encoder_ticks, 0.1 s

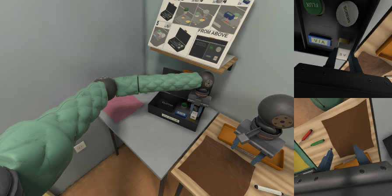R joints 96 59 -100 141 -93 84 -63, 500 -205 214, 0 0 -100, 58 82 0, 59. L joints 72 21 -81 89 82 -98 -123, 769 -35 97, -19 3 -98, -18 -98 1, 32. Torso joints 706. Base. Head 20 39. Camera 145 26 676, 72 27 -63, 35 -94 -1
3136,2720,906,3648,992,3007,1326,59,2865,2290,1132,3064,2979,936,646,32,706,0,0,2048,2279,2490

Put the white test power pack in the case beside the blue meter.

3135,2720,906,3647,992,3007,1326,59,2860,2287,1126,3058,2974,937,638,22,706,0,0,2048,2280,2489
